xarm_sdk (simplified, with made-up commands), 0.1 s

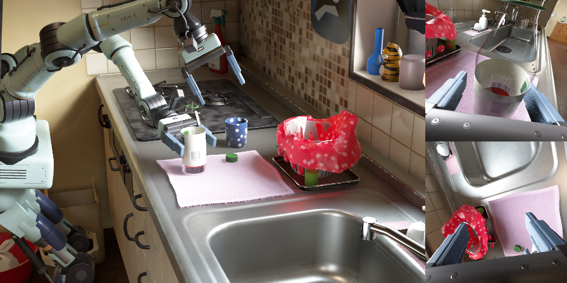R 422 -557 285, 40 -19 -90, -90 11 -43, 94. L 404 -376 84, 34 -91 -24, -94 -35 0, 94. Camera 11 -2014 706, 24 91 -34, 96 -26 -2
right.set_servo_cartesian([422.0, -556.7, 285.0, -154.5, -7.1, -100.5])
right.set_gripper_position(850)
left.set_servo_cartesian([403.6, -376.4, 84.4, 179.9, -76.0, -69.2])
left.set_gripper_position(848)

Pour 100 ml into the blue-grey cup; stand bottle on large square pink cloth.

right.set_servo_cartesian([422.0, -556.8, 285.0, -154.5, -7.1, -100.5])
left.set_servo_cartesian([401.7, -373.3, 84.4, 180.0, -76.0, -69.3])
